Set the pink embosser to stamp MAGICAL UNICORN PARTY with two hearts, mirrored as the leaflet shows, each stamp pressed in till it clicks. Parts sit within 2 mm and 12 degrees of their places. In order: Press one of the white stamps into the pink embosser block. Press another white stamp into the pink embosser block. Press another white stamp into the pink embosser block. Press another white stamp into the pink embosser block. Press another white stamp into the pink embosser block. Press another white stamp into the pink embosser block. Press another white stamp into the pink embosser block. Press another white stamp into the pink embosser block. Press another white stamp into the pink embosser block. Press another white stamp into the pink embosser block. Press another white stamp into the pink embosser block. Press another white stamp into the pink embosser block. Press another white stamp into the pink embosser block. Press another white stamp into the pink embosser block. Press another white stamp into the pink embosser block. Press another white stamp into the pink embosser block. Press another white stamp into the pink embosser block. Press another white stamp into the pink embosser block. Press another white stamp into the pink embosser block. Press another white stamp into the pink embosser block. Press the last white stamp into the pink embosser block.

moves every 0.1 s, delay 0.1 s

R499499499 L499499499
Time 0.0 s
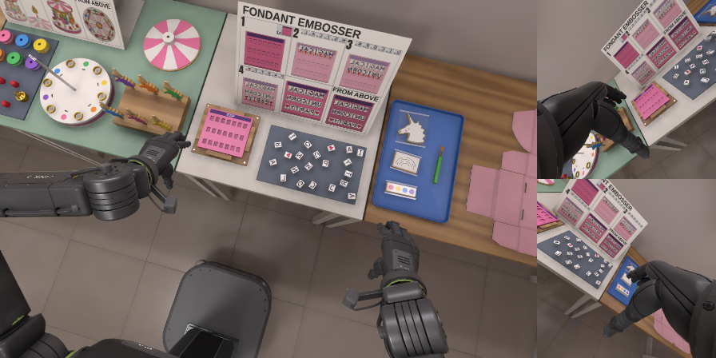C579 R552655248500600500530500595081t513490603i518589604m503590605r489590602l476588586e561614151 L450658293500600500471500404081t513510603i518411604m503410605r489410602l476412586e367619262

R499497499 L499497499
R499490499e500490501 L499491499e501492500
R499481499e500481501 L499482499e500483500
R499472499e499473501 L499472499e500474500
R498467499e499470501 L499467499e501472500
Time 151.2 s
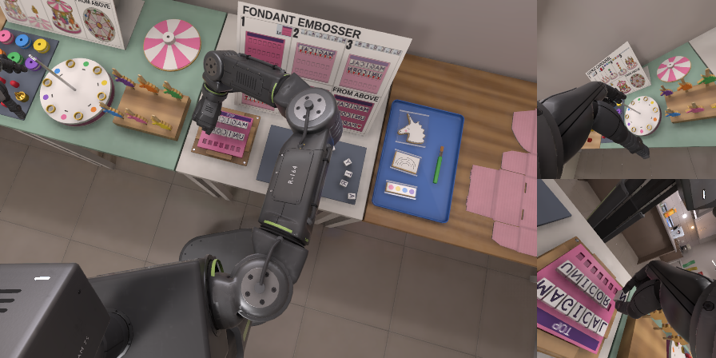C579 R455707333476597506471499404008t513525604i513553605m505538552r492535547l482535543e519636307 L376638325500600500517500401081t513510603i518411604m503410605r489410602l476412586e329597245

R498511502
hold
hold
hold
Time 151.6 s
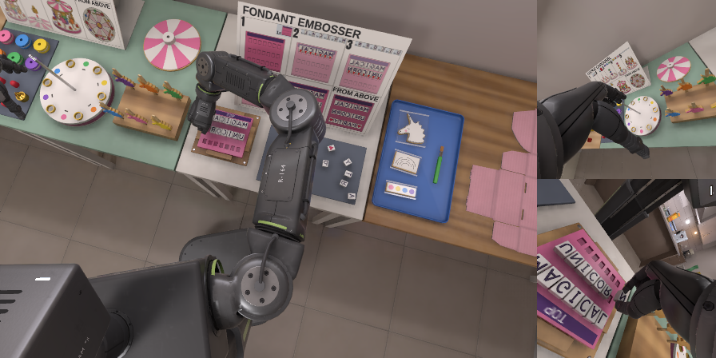C579 R452712335475597506475500403008t513525604i513553605m505538552r492535547l482535543e514639308 L376638325500600500517500401081t513510603i518411604m503410605r489410602l476412586e329597245

hold
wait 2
R502500498
hold
hold
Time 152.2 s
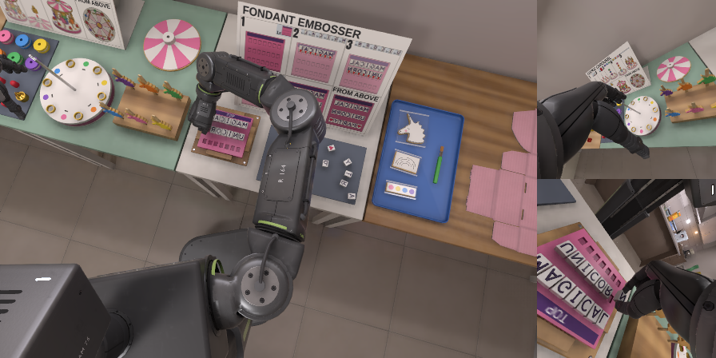C579 R452712335475597506475500403008t513525604i513553605m505538552r492535547l482535543e514639308 L376638325500600500517500401081t513510603i518411604m503410605r489410602l476412586e329597245

R501499499
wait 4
Rt502513496r499501500
hold
hold
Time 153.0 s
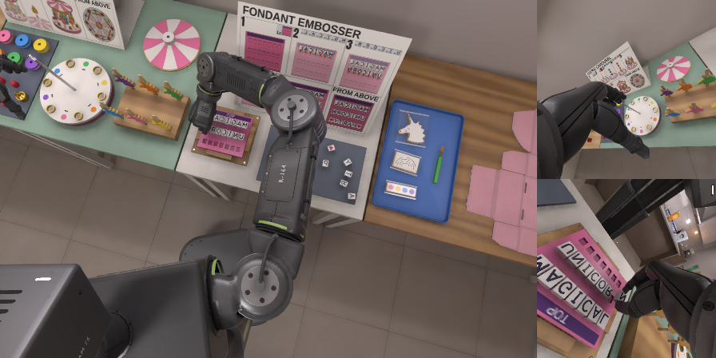C579 R452712335475597506475500403008t513525604i513553605m505538552r492536547l482535543e514639308 L376638325500600500517500401081t513510603i518411604m503410605r489410602l476412586e329597245

R501502499499501499500
R501505499499502498500
R501507499
R501508499
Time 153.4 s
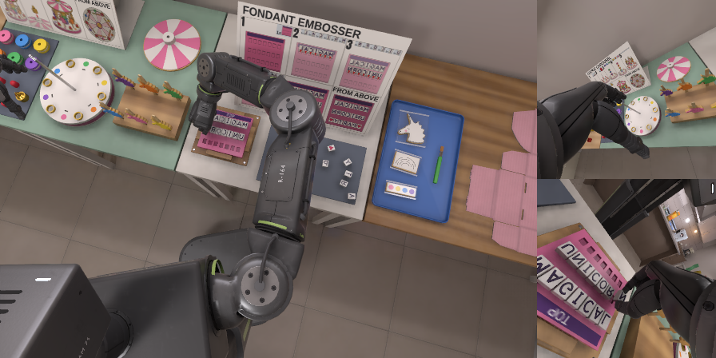C579 R452713335477597506473499404008t513525604i513553605m505538552r491536547l482535543e514640308 L376638325500600500517500401081t513510603i518411604m503410605r489410602l476412586e329597245

R501508499500501500500
R500507499
R500506499
R500505499
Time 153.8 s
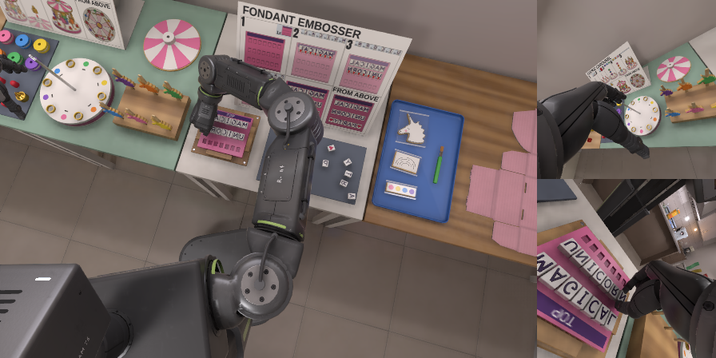C579 R452716335477597506472499404008t513525604i513553605m505538552r491536547l482535543e513641308 L376638325500600500517500401081t513510603i518411604m503410605r489410602l476412586e329597245

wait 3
Rt501506498i501494498
R500500499t501500500i500499500
R501499499t500499500i500501500
R501498499t500499500i500502500
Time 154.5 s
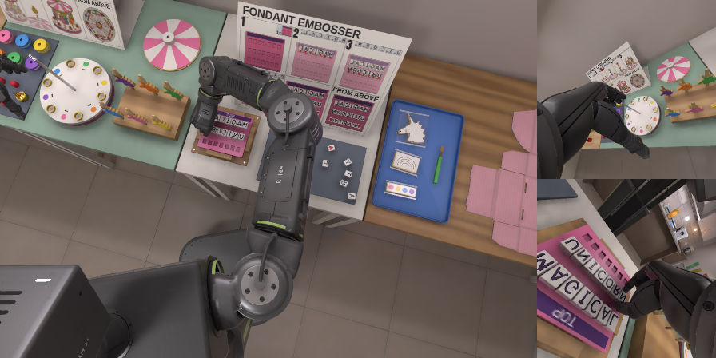C579 R452716335477597506472499404010t514524604i513554605m505538552r491536547l482535543e512642308 L376638325500600500517500401081t513510603i518411604m503410605r489410602l476412586e329597245

R501496499t500499500
R501492499500501500500
R507484496500506499500e511487500
R516477493499513498500
R532477488498525497500i500501500m500499504r500500501l500499502
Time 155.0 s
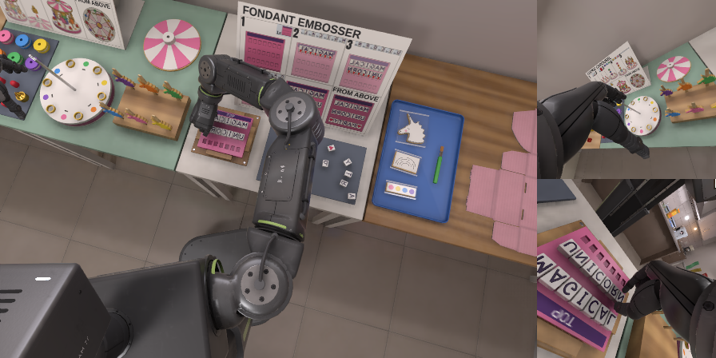C579 R453714335478597506471499404011t513523604i513555605m505538552r491536547l482535543e514640308 L376638325500600500517500401081t513510603i518411604m503410605r489410602l476412586e329597245

R545480483497535496500t499499500m500498506r500498505l501498503
R554486479496543496500i499502500m500499507r500499504l501498505e571480467
R558490478496546496500m500500505l500500503
R558494477495547496500m500500504r500500502l500500502
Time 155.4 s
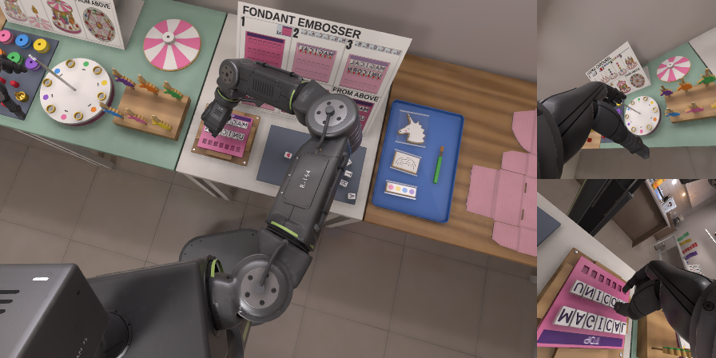C579 R465708331485598511440500420011t513522604i513556605m505536558r491534551l482533546e533633302 L376638325500600500517500401081t513510603i518411604m503410605r489410602l476412586e329596245

R557497478494548497500m500500502l500500501
R556499478493547498500m500500502r500500502l500500501
R557501479493547499500l500500501
R557504478492547499500r500500502l500500501
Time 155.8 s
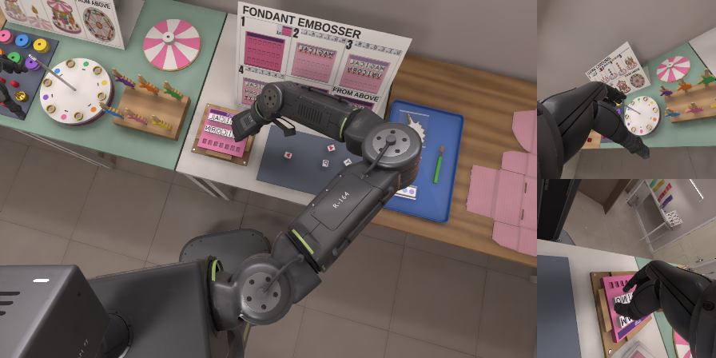C579 R485706324495599511407500463012t513522604i512557605m505536561r491534553l482533548e555629285 L376638325500600500517500401081t513510603i518411604m503410605r489410602l476412586e329596245

R557506479493547500500e536507434
R554513480493544500500l501500501e528509439
R548518483494539501500
R532518488496526501500r500499501
